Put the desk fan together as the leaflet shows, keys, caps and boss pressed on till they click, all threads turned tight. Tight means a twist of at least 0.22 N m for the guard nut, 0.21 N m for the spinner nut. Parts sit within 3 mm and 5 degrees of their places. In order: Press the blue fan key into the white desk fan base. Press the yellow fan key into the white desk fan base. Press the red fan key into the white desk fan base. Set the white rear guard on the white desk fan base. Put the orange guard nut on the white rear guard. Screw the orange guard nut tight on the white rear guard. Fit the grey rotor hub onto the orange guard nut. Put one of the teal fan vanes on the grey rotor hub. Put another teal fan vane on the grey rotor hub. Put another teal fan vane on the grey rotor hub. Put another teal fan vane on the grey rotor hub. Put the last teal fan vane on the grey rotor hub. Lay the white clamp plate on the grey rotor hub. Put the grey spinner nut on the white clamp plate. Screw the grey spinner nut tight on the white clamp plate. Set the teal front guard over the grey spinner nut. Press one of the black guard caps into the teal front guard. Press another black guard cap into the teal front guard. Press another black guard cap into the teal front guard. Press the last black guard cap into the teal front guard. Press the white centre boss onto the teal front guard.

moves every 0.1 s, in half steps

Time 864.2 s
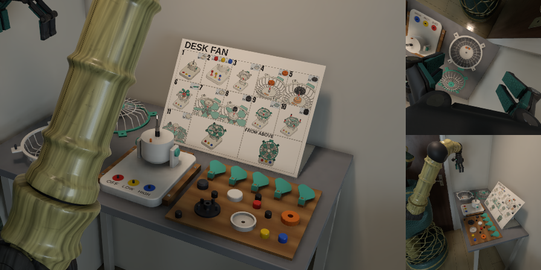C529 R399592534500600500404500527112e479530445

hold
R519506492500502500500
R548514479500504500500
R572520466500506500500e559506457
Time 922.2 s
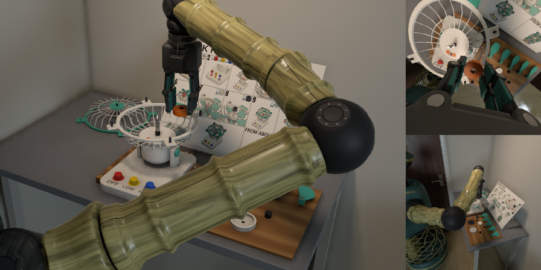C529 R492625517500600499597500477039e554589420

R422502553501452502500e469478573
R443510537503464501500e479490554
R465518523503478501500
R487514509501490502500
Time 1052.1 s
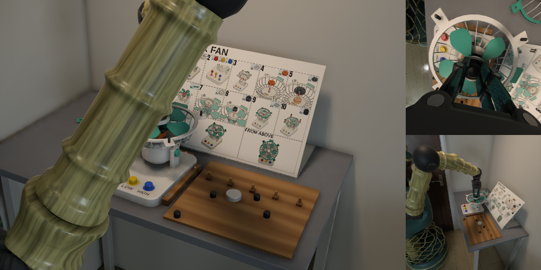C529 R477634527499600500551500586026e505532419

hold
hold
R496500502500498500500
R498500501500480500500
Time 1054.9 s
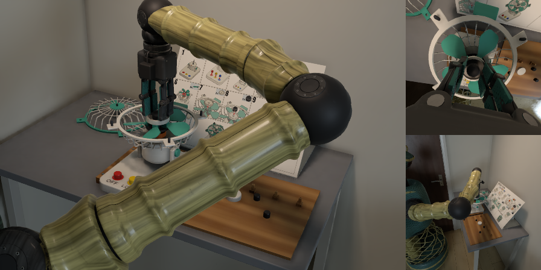C529 R477634527500600500590500457035e549585431

R498500501500396500500
R499502498500396500500e509526509
R499500498500422500500
R500500500498466501481
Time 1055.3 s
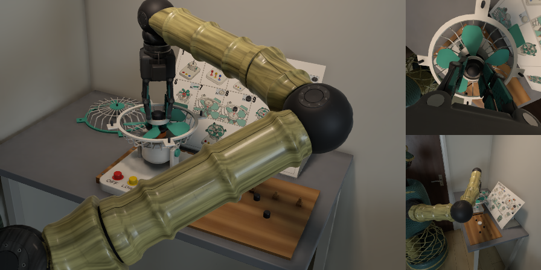C529 R478634527500600500598500520035e551590433

hold
R497500499500500500500
R498500501
hold
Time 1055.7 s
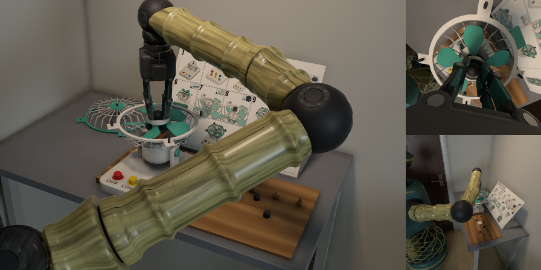C529 R477634527500600500598500521026e551590433

R498500501500528500500
R500500500500570500500e494486497
R500500500500598500500
R500500500500604500500e492478493
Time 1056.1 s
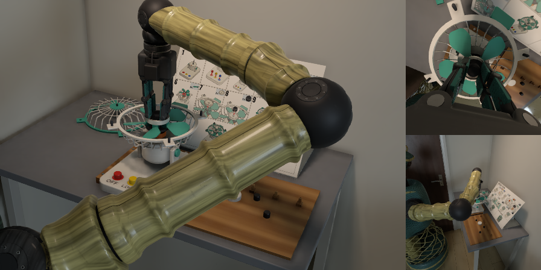C529 R477634527500600500597500476026e550587432

R500500500499604498500
R500500500499606498500e489474492
R500500500499606498500
R500500500499606498500e488472490
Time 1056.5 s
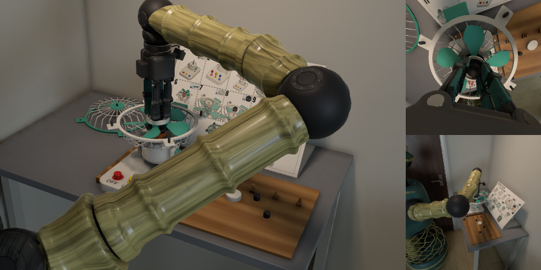C529 R477634527499600500542500409025e548582430

R500500500499606498500
R500500500499604498500e486470491
R500500500499604498500
R500500500499606498500e483468493
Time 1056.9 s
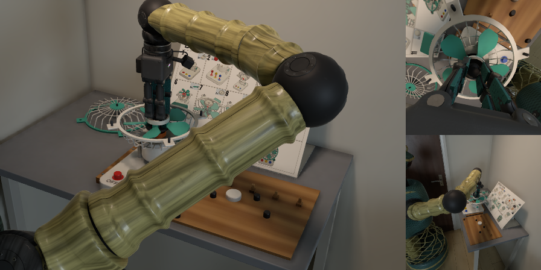C529 R477634527499600500474500403025e545575428

R500500500499606498500
R500500500499606498500e479464491
R500500500499606498500
R500500500499608498500e475460491
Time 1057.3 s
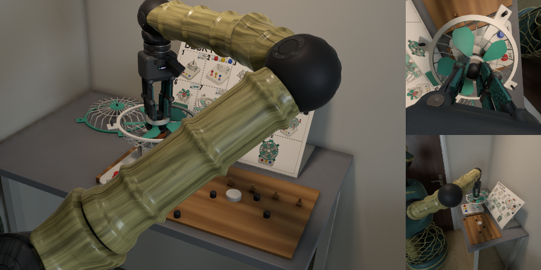C529 R477634527500600500408500461025e540567425

R500500500499610498500
R500500500499610498500e469456489
R500500500499612498500
R500500500500614500500e462450489
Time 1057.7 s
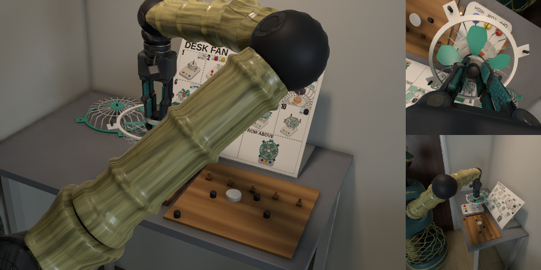C529 R477634527499600500408500540025e534558423

R500500500499614498500e459450490
R500500500499614498500
R500500500499616498500e444442489
R500500500501620497500e439442492
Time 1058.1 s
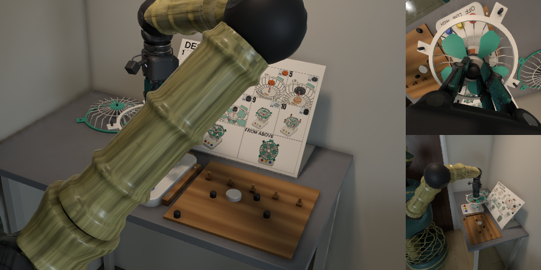C529 R477634527499600500468500595027e524547421

R502500499499616498500
R502500499499616498500e427440496
R500498500499610498500
R502498499501572497500
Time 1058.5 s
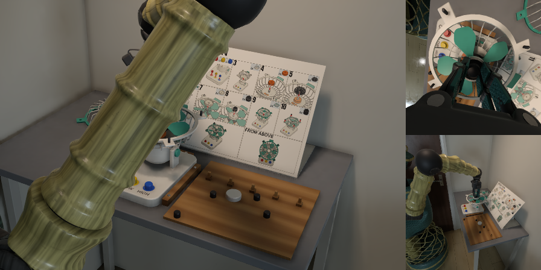C529 R477634527499600500539501592026e510535420

R502498499501530497500
hold
R502498499500502500500
R502498499500504500500e504502500
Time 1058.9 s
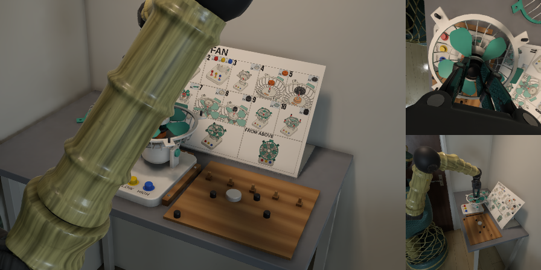C529 R477634527500600500551500586025e506533419

R502498499500518500500e491494500
R502498499500534500500
R500498500499528498500
hold
